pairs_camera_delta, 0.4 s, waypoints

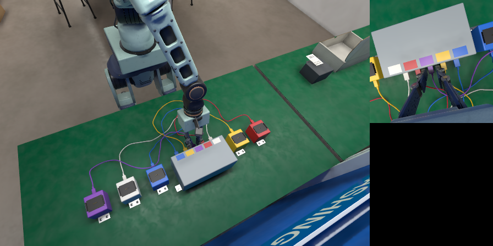R 36 82 770, 5 67 74, -90 35 -26, 28. Base. Camera 764, 5 -51 -86

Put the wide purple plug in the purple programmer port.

position x=-5 y=-18 z=-9 grip=+22 | base forward=+0 left=+0 turn_left=+0.0
